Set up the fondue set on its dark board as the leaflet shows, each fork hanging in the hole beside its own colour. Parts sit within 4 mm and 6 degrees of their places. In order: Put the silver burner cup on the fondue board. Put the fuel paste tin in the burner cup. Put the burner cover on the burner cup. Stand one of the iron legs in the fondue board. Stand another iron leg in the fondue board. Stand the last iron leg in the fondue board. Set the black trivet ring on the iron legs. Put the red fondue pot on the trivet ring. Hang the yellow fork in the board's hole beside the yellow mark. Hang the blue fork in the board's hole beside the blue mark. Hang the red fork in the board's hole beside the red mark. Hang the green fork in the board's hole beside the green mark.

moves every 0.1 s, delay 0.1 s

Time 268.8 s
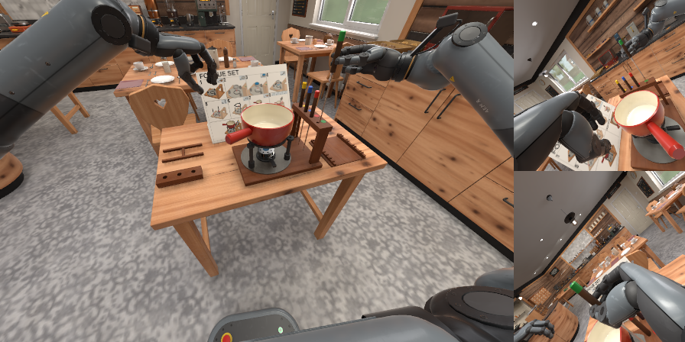C545 R553531380401510495495500600010t518534623i525560625m506560623r486542556e617556274 L464541369523594525437534430026t517475623i525432625m506432624r487460567e388546277

R495494499
R496496499
hold
hold
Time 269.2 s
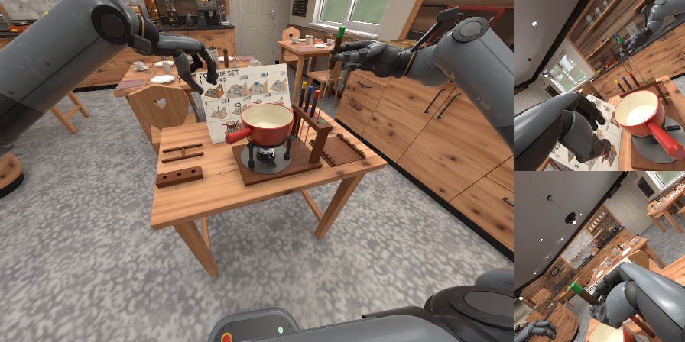C545 R551530380401510495495499600010t517534623i525560625m506560623r486542556e617555274 L464541369523594525437534430026t517475623i525432625m506432624r487460567e388546277

hold
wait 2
R500501498
R501502497
R502502497
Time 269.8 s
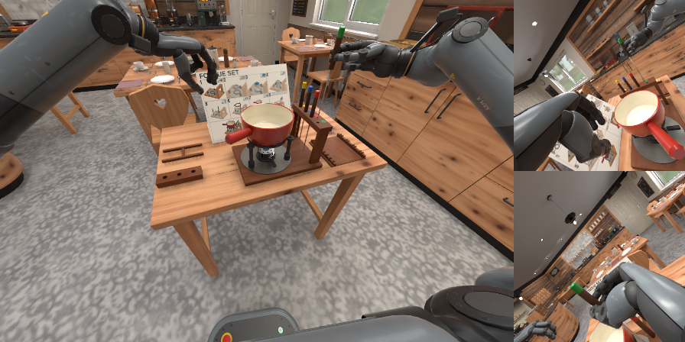C545 R551530380401510495495500600010t517534623i525560625m506560623r486542556e617555274 L464541369523594525437534430026t517475623i525432625m506432624r487460567e388546277

R502502497
hold
hold
hold
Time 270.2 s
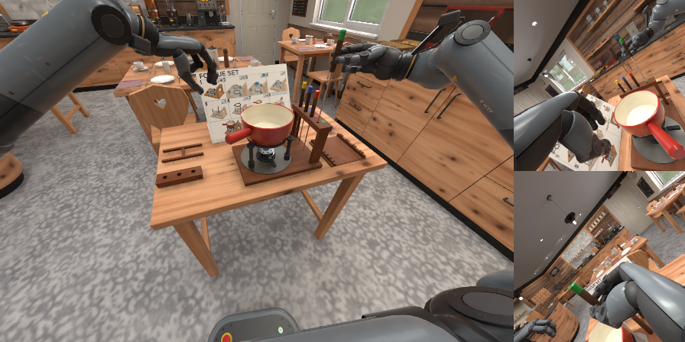C545 R552531379401510495495500600010t517534623i525560625m506560623r486542556e618555273 L464541369523594525437534430026t517475623i525432625m506432624r487460567e388546277

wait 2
R500501499t499507498m500498500
hold
R500501499
R500502500
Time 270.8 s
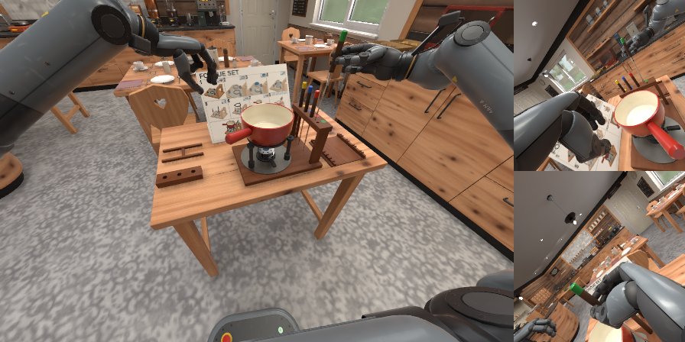C545 R552531379401510495495499600010t516534623i525560625m506561624r486542556e618555273 L464541369523594525437534430026t517475623i525432625m506432624r487460567e388546277

R500503500
R500503500
R500504500
R500504500
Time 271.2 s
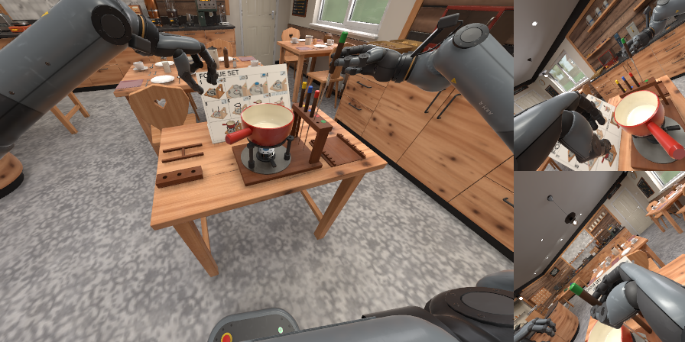C545 R552532379401510496495499600010t516534623i525559625m506561624r486542556e618556273 L464541369523594525437534430026t517475623i525432625m506432624r487460567e388546277

R500504501t501506498
hold
hold
hold
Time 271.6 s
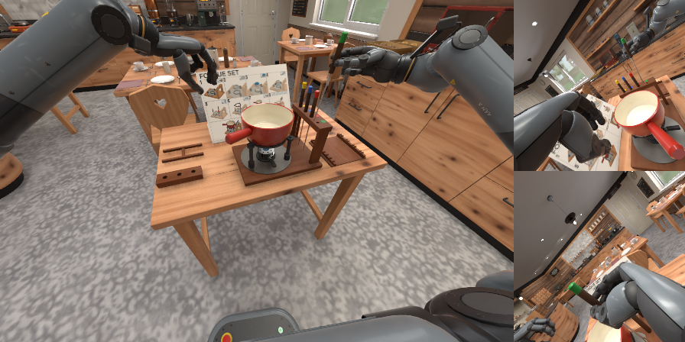C545 R552532379401510496495499600010t517534623i525559625m506561624r486542556e618556272 L464541369523594525437534430026t517475623i525432625m506432624r487460567e388546277

hold
R500498500
R500494500500500500500
R500494500
R500497500
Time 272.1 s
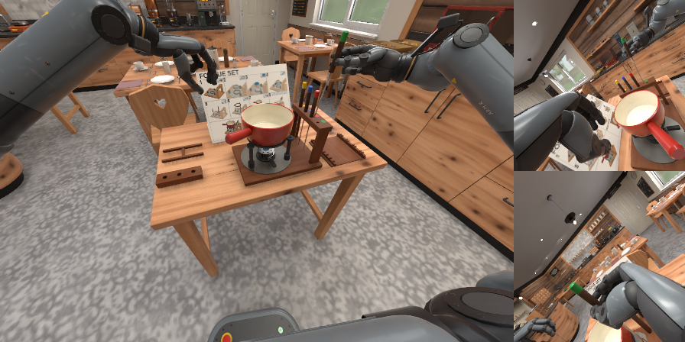C545 R552531379401510495495499600010t516534623i525559625m506561624r486542556e618556272 L464541369523594525437534430026t517475623i525432625m506432624r487460567e388546277

hold
hold
hold
R500499501498500498500
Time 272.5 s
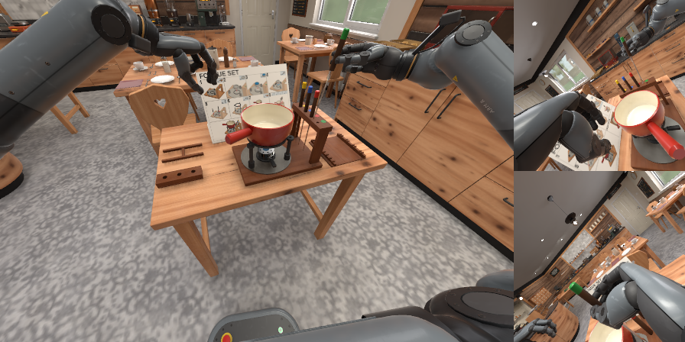C545 R552530379401510496495499600010t516534623i525559625m506561624r486542556e618556273 L464541369523594525437534430026t517475623i525432625m506432624r487460567e388546277

R500499502496500497500
R501498503495500496500
R501499503495500496500
R501500502496500497500
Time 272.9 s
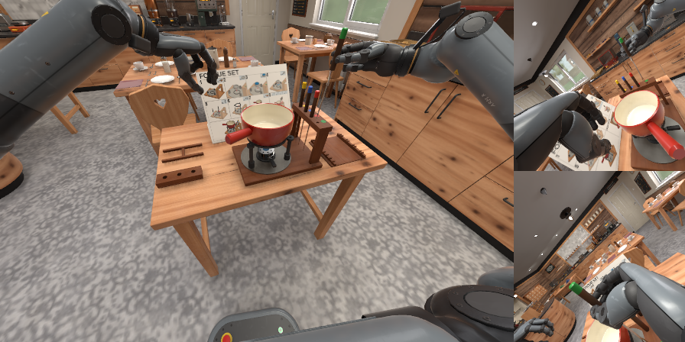C545 R552530380401515495495505600010t516534623i525559625m506561624r486542556e617553274 L464541369523594525437534430026t517475623i525432625m506432624r487460567e388546277

R500502501498500498500
Rt501506499m500496498
hold
R500500500
